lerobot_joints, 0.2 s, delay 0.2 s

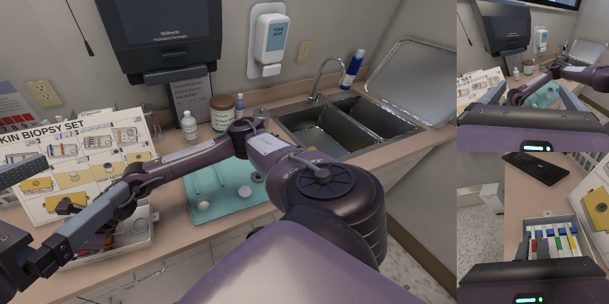R joints 62 38 -84 100 -30 -18 -105, 547 32 68, 43 61 -67, 81 -59 -2, 15. L joints 63 23 -20 144 -84 -13 -65, 329 -64 442, 33 -90 -29, -94 -33 -5, 110. Torso joints 821. Base. Head -53 45. Camera 106 -64 625, 43 -56 -71, -79 -61 0
{"right_j1.pos": 61.7, "right_j2.pos": 38.2, "right_j3.pos": -83.6, "right_j4.pos": 99.7, "right_j5.pos": -30.2, "right_j6.pos": -18.0, "right_j7.pos": -104.6, "right_grip.pos": 14, "left_j1.pos": 62.5, "left_j2.pos": 22.6, "left_j3.pos": -20.3, "left_j4.pos": 144.4, "left_j5.pos": -83.9, "left_j6.pos": -13.0, "left_j7.pos": -64.5, "left_grip.pos": 100, "t1.pos": 821.4, "forward.pos": 0.0, "left.pos": 0.0, "turn_left.pos": 0.0, "pan.pos": -52.6, "tilt.pos": 45.1}

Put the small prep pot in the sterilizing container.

{"right_j1.pos": 60.5, "right_j2.pos": 52.9, "right_j3.pos": -81.7, "right_j4.pos": 114.2, "right_j5.pos": -31.0, "right_j6.pos": -20.1, "right_j7.pos": -101.3, "right_grip.pos": 63, "left_j1.pos": 62.5, "left_j2.pos": 22.6, "left_j3.pos": -20.3, "left_j4.pos": 144.5, "left_j5.pos": -84.0, "left_j6.pos": -13.0, "left_j7.pos": -64.5, "left_grip.pos": 100, "t1.pos": 821.3, "forward.pos": 0.1, "left.pos": 0.2, "turn_left.pos": 0.0, "pan.pos": -52.6, "tilt.pos": 45.1}
